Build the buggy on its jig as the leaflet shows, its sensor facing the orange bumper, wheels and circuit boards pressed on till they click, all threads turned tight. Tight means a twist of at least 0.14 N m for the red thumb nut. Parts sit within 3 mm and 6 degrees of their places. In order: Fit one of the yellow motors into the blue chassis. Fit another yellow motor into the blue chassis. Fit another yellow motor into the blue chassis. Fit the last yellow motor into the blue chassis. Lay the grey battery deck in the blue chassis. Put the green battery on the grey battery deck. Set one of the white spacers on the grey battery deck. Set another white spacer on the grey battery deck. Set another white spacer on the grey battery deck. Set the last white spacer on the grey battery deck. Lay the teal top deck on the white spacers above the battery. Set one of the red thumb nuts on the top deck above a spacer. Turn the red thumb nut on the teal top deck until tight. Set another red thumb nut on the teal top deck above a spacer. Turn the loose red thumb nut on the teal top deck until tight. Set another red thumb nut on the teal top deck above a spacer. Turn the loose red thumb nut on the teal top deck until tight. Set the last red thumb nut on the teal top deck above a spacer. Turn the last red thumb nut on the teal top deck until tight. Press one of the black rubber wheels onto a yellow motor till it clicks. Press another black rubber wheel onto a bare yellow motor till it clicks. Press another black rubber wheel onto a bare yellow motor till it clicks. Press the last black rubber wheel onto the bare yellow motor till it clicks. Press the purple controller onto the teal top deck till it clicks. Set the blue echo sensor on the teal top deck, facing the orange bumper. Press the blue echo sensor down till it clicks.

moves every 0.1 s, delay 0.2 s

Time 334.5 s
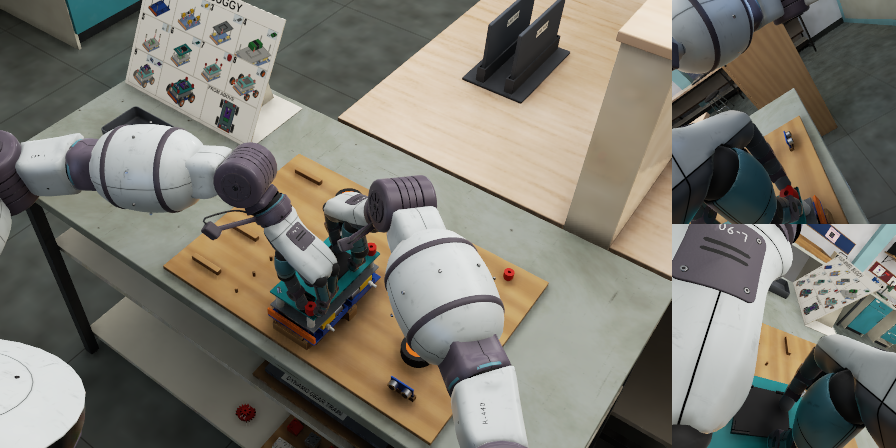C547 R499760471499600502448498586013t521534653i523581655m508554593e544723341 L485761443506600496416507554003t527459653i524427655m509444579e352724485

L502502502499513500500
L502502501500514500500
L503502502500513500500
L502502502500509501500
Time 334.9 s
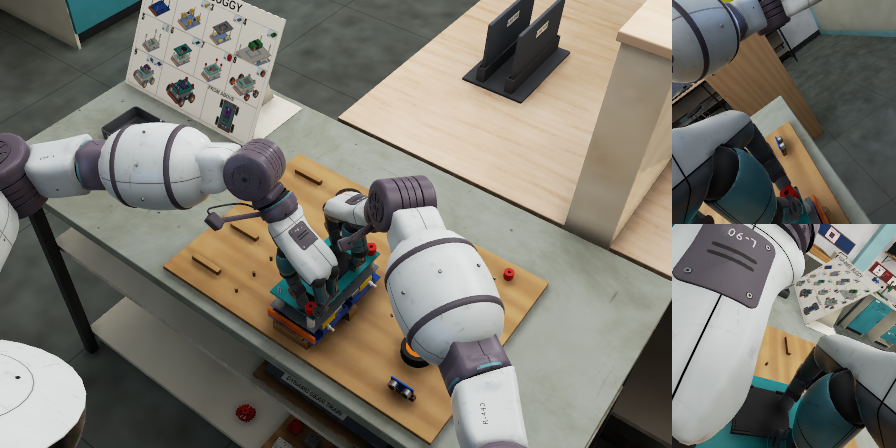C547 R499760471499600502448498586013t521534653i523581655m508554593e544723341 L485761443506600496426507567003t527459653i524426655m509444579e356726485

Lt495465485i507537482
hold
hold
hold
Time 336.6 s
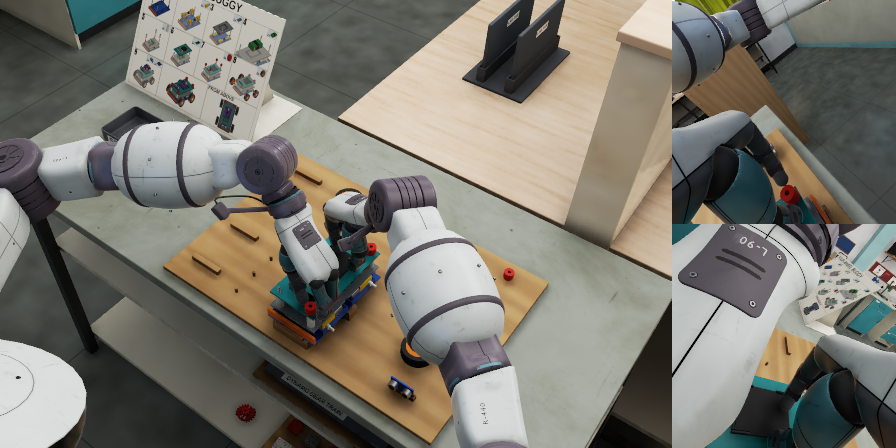C547 R499760471499600502448498586013t521534653i523582655m508554593e544723341 L486761443504600495435506576014t524466653i523417655m509446586e360728484

Lm500500503
Lt495500500
L502502502500498500500t495500500m500500502e497496500
L502502502499494500500e494494500
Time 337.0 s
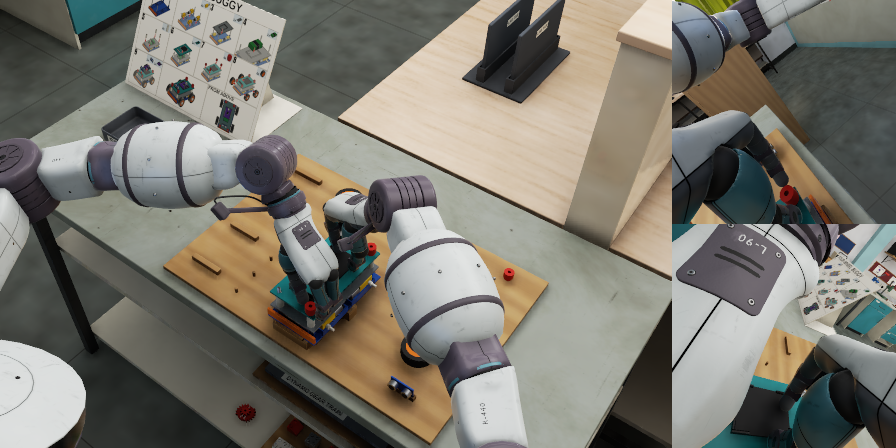C547 R499760471499600502448498586013t521534653i523582655m508554593e544723341 L485761443504600495435506576013t523466653i523418655m509446591e360728484

L501502502499489499500t495500500
L501503502500484499500t495500500
L500503502500481500500
L500502502500480500500
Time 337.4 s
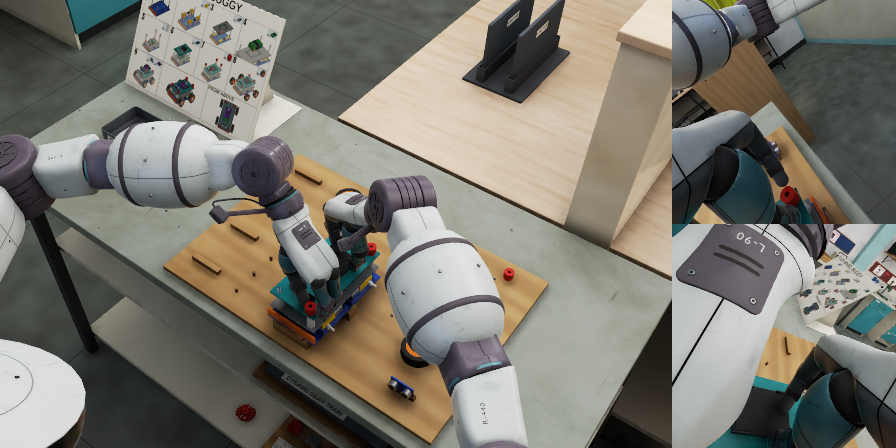C547 R499760471499600502448498586013t521534653i523582655m508554593e544723341 L486761443505600495429507570013t521466653i523418655m509446593e358726484

Ri499506502 L500502502500480499500t500501500e484484499
L500502501499479499500t502501500
L500502500499479499500t503501500
L500502501500480500500t503500500
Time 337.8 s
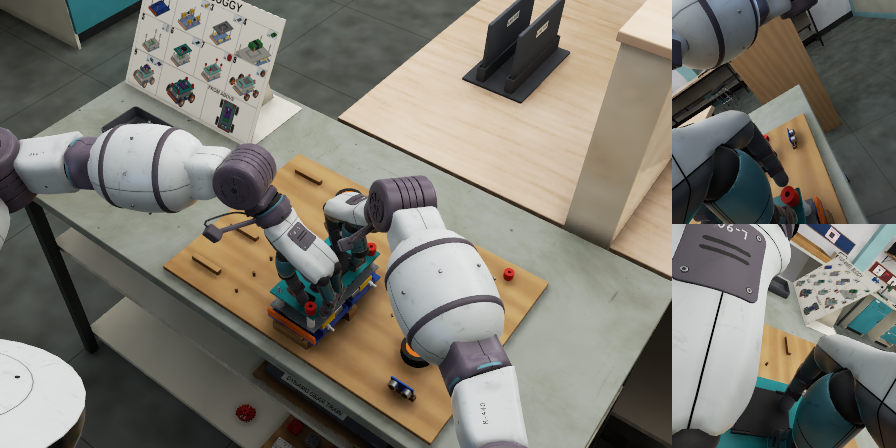C547 R499760471499600502448498586013t521534653i523581655m508554593e544722341 L485761444506600497410506543013t517465653i523418655m509446593e350719484

L500502501500480500500t504500500
Ri499507501 L500502501500480500500e494484498
L500502501500479499500
L501501501500479499500
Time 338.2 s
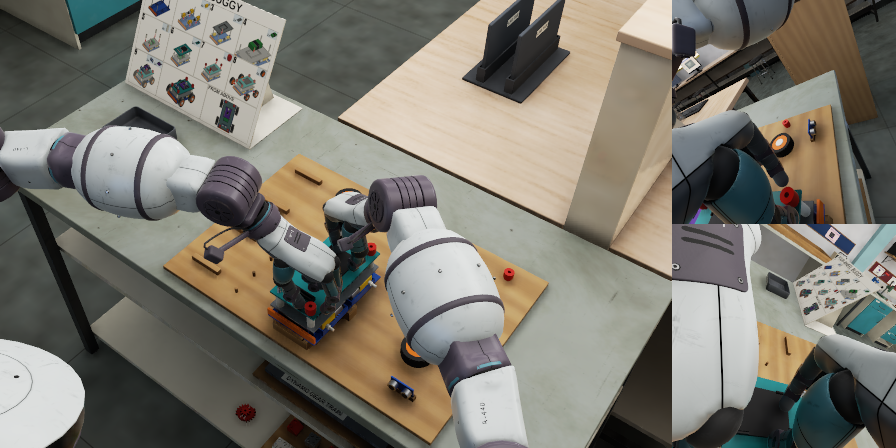C547 R499760471499600502448497586013t521534653i523581655m508554593e544722341 L485761443506600498402506518013t520465653i523418655m509446593e347715484

L501501501500480500500
L501502501500480500500t499500500
L501502501501480500500e510488498
L501501501501479500500
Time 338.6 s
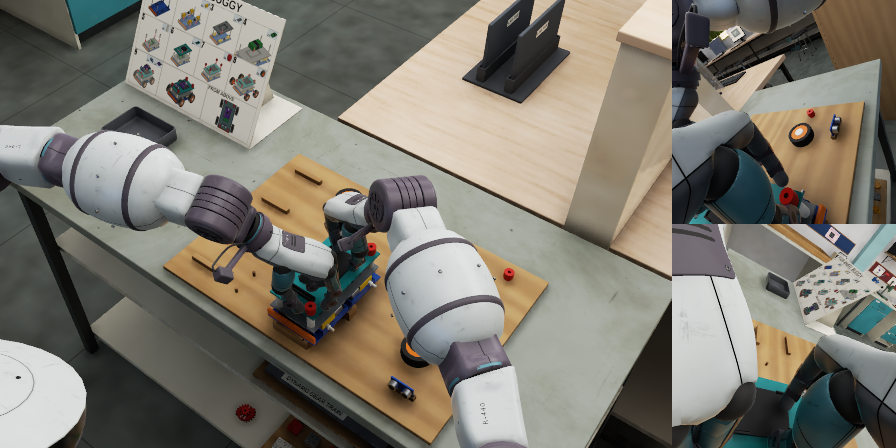C547 R499760471499600502448498586013t521534653i523581655m508554593e544723341 L485761443507600500401507485013t522465653i523418655m509446593e348710483

L501501501500482500500
L500502501500486501500
L500502501500491501500t500497500i500503500
Lt500496500i500504500
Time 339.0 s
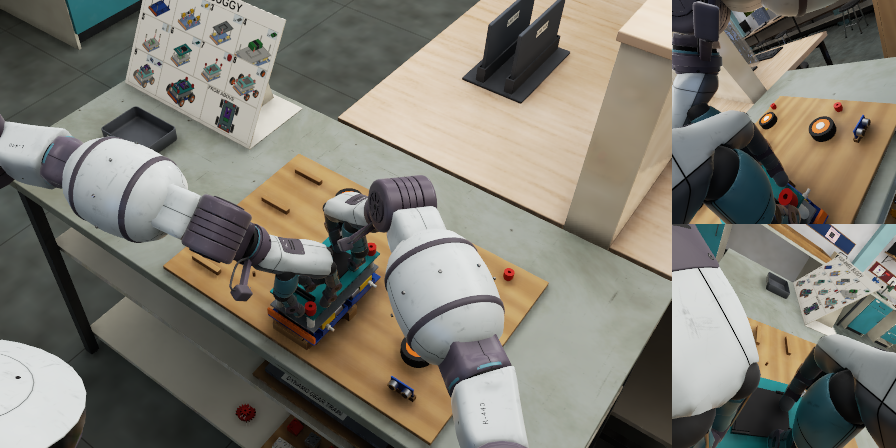C547 R499760471499600502448498586013t521534653i523582655m508554593e544723341 L485761443507600502408508461013t521465653i523418655m509446593e351707482

Lt500496500i500504500
L501501502t500501500i500504500
Li500504500
Li500505500
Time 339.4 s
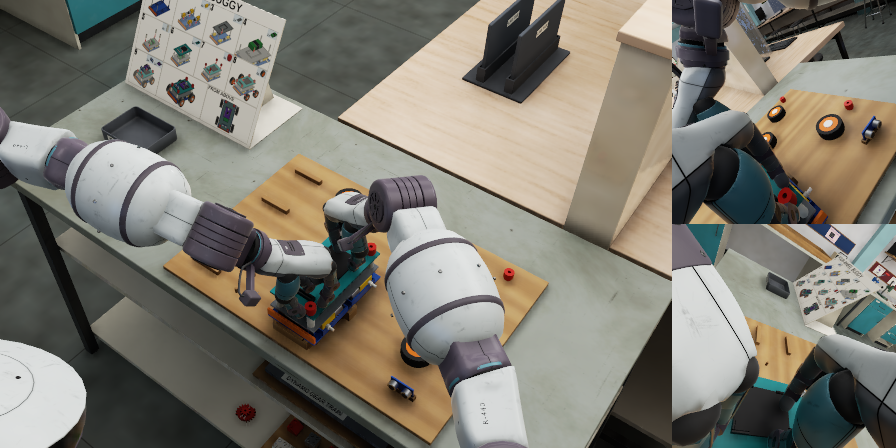C547 R499760471499600502448498586013t521534653i523581655m508554593e544723341 L485761443507600503412507454008t521462653i523422655m509446593e353706482

Li500505500
Li500505500
Lt501492499i501507498m500500499
Lt502481495i503517493m500500496
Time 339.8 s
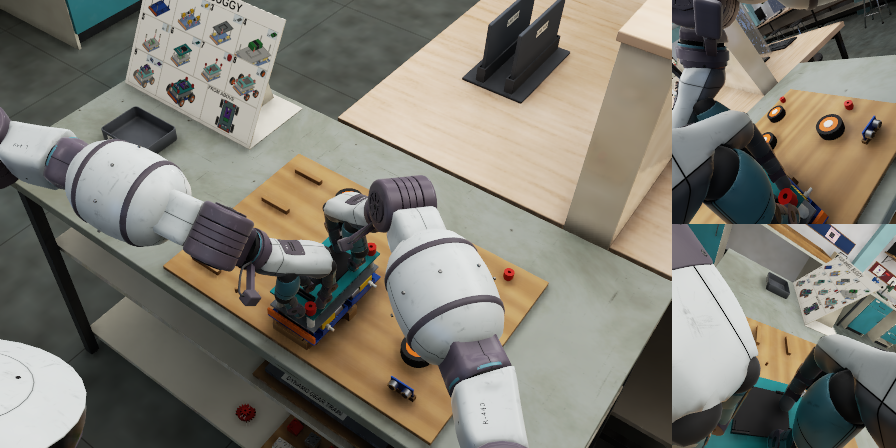C547 R499760471499600502448498586013t521534653i523581655m508554593e544723341 L485761443506600503412507454008t521464653i524426655m509446593e353706482

Lt503472490i505526488
Lt503475492i505524490m500500496
Lt503483495i503517494m500500496
Lt502486496i500515494m500500496
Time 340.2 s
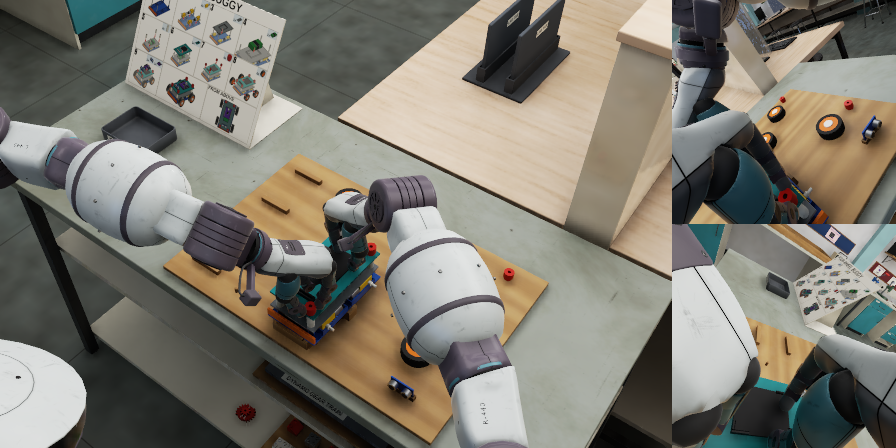C547 R499760471499600502448498586013t521534653i523581655m508554593e544723341 L485761443506600503411507454004t521461653i524428654m509446590e353706482

Lt502482494i499519492m500500496
Ri499507501 Li502518493m500500496
Lt504481494i503519493m500500496
Lt504485496i502515495m500500496
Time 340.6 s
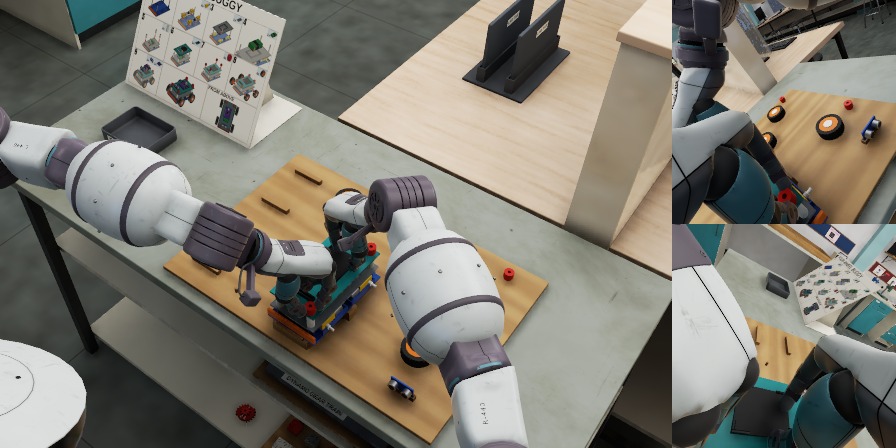C547 R499760471499600502448497586013t521534653i523582655m508554593e544723341 L485761443506600503411507454004t520461653i525429654m509445584e354706482

Lm500500497
Lt504479493i503521491m500499497
Lt505475491i504524489
Lt505472490i505527488
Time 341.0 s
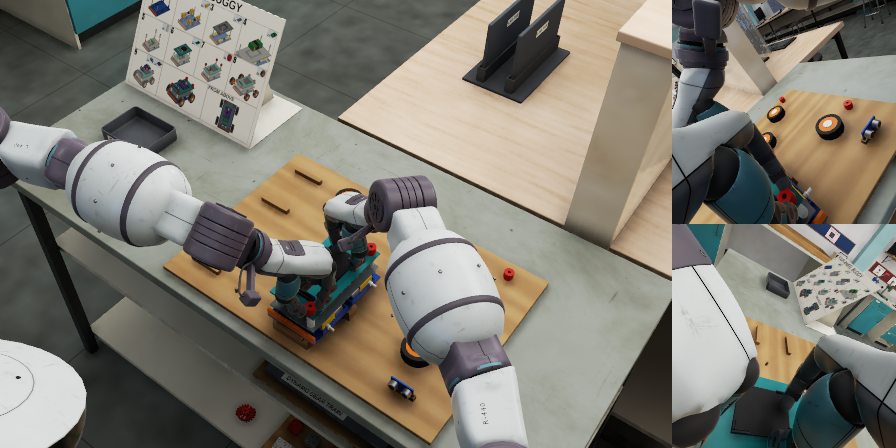C547 R499760471499600502448498586013t521534653i523582655m508554593e544723341 L485761443506600503411507454004t520461653i525428655m509445580e354706482

Lt506468488i506530486
Lt507465486i507533484
Lt506471489i504528487
Ri499506502 Lt505477492i504521491m500499499
Lt506474490i505525489
Lt505475491i503524489
L501501502500504500500t505481494i503518493
L501501502500511500500e490502501
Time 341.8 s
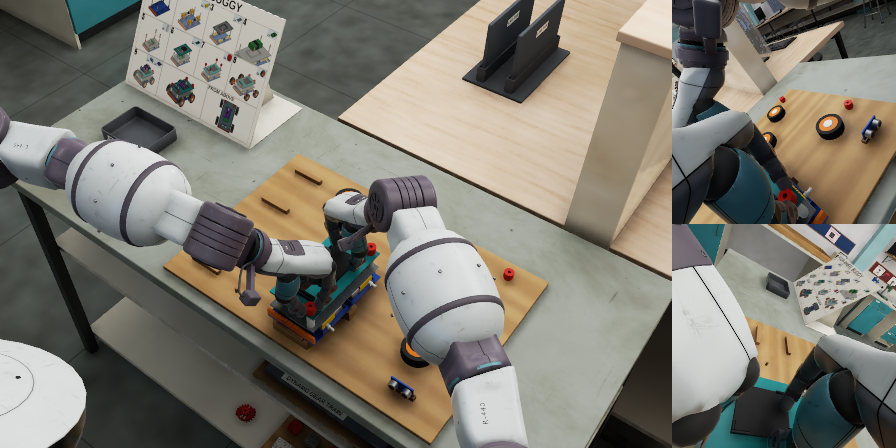C547 R499760471499600502448498586013t521534653i523581655m508554593e544723341 L485761443506600503411507454004t521461653i524429654m509444578e353706482

L501501503500516500500t506477492i504521491
L501501503500517500500t505473490i505525489m500501501
L502501502500518500500t504470489i506528487
L502501502499518499500t503467487i506532485e492507501
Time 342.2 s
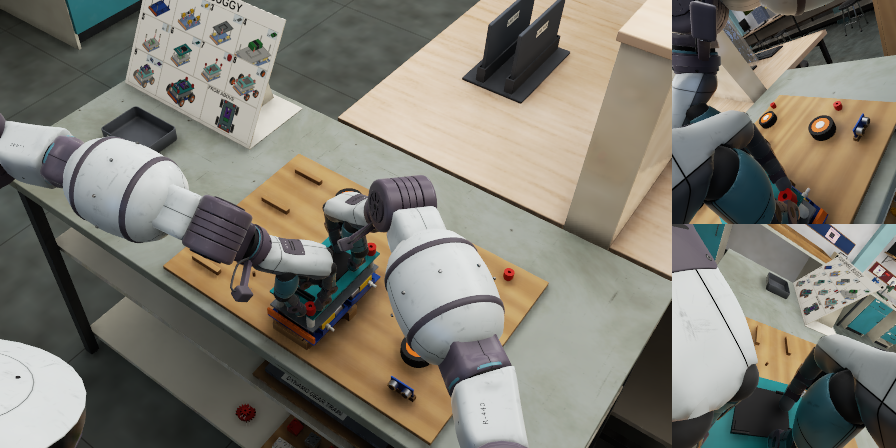C547 R499760471499600502448497586013t521534653i523581655m508554593e544723341 L485761443506600502405507469005t523461653i524428654m509443577e350707482

L502501502499518499500t503465486i507533484
L502501502499518500500t501465486
L502501501499519500500
L502501501499519500500
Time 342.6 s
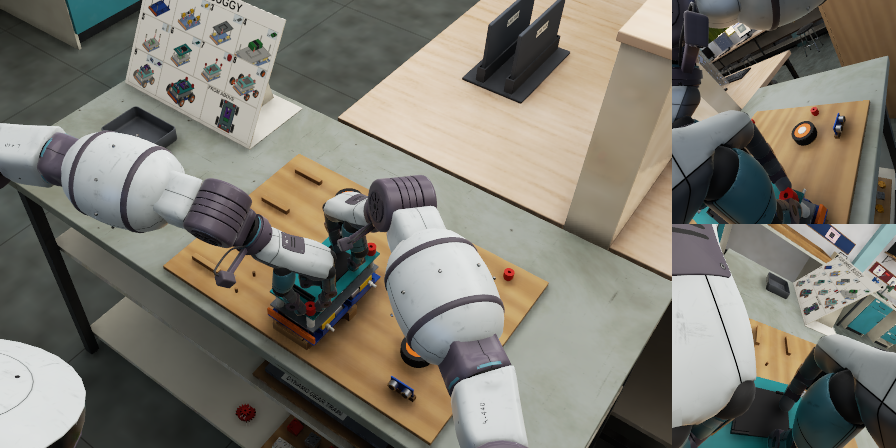C547 R499760472499600502448498586013t521534653i523581655m508554593e544723341 L485761443507600501401507491004t526461653i524429654m509444578e347709483

Ri499507501 L502501501499518500500e500510502
L502501501499518500500t496466485i507534483
L502501500500515500500
hold
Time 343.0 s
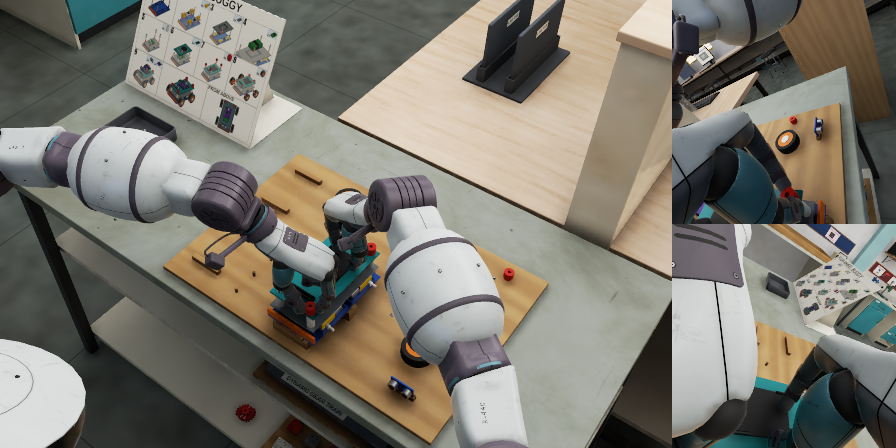C547 R499760472499600502448498586013t521534653i523581655m508554593e544723341 L485761444507600499402507517003t529460653i524428654m509444578e347714483

L502501500499503500500t494466486
Ri499508501
hold
Lt493466486
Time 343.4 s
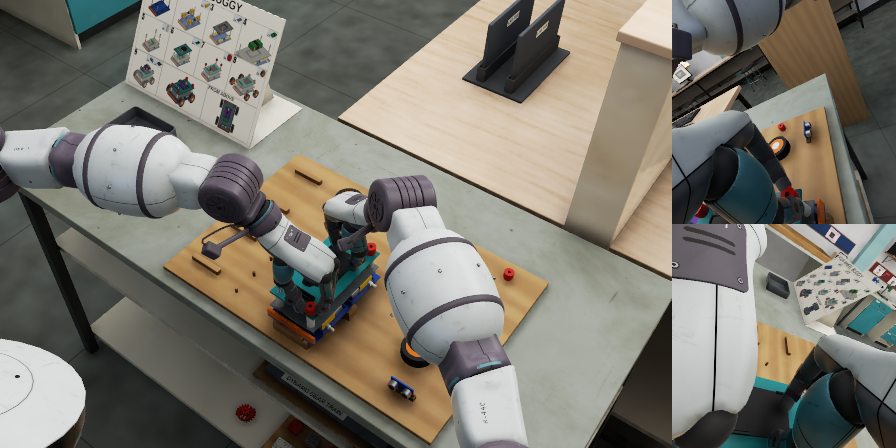C547 R499760472499600502448498586013t521534653i523581655m508554593e544723341 L485761444507600498405507529003t529460653i524428654m509444578e348716484

hold
Lt492466485i507535482
Ri499507502
hold
Lt491466485
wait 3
